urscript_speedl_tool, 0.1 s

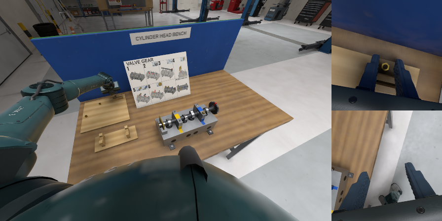R 472 178 190, 20 95 25, 76 1 -65, 58. L -377 519 624, -21 86 47, 91 -1 41, 25. Base. Head 10 49. Camera 567, 0 75 66, 100 0 0

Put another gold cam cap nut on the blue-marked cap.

speedl(in_tool([0.000, 0.000, 0.000, 0.00, 0.00, 0.00]), a=5) # right
rq_move(119) # right
speedl(in_tool([0.000, 0.000, 0.000, 0.00, 0.00, 0.00]), a=5) # left
rq_move(197) # left
set_base([0.000, 0.000, 0.00])
set_head([0.00, 0.00])
